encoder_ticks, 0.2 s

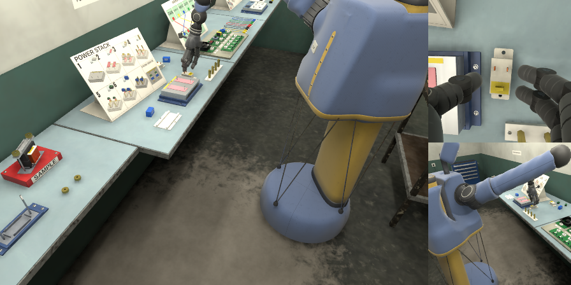R joints 125 49 -128 121 -65 2 -84, 714 -308 892, 23 0 -97, -47 -88 -11, 45, tips 0 -34 177, 15 33 178, -15 33 178. Torso joints 560. Base. Camera 752 1184 1579, -10 -77 -63, -99 11 3
3475,2609,594,3425,1306,2065,1095,45,0,-34,177,15,33,178,-15,33,178,560,0,0,2048

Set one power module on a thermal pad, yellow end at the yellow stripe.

3445,2617,619,3422,1293,2050,1090,45,0,-35,177,15,33,178,-15,33,178,560,0,0,2048
